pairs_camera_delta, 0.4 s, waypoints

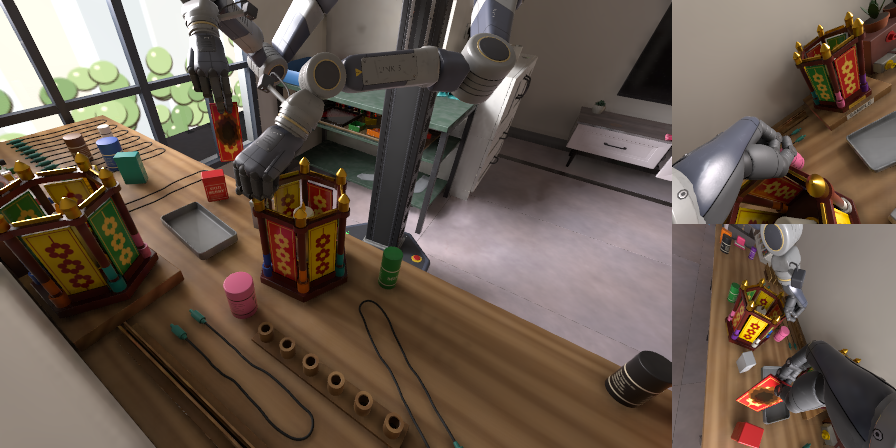R -247 -260 696, -4 77 63, 30 62 -73, 0, tips 15 39 123, 24 50 125, 6 51 125, -10 43 56, -22 42 51. L -146 -43 567, -20 77 61, 62 -38 68, 0, tips 35 -65 102, 19 -44 63, 5 -41 63, -10 -38 58, -22 -38 55. Base. Camera 1307, 4 -77 -64

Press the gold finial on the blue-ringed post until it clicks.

R: position x=-2 y=+2 z=-1 rotation rx=+0.1 ry=+0.1 rz=-0.1 thumb thumb_x=+8 thumb_y=+49 thumb_z=-36 index index_x=-10 index_y=-32 index_z=-22 middle middle_x=-3 middle_y=-29 middle_z=-23 ring ring_x=+0 ring_y=+0 ring_z=+0 little little_x=+1 little_y=-1 little_z=+1 | L: position x=+2 y=-19 z=-14 rotation rx=+1.9 ry=+0.3 rz=-0.3 thumb thumb_x=+1 thumb_y=+0 thumb_z=+0 middle middle_x=+0 middle_y=+0 middle_z=+2 ring ring_x=+0 ring_y=+1 ring_z=+1 little little_x=+0 little_y=+0 little_z=+0 | base forward=+0 left=+0 turn_left=+0.0
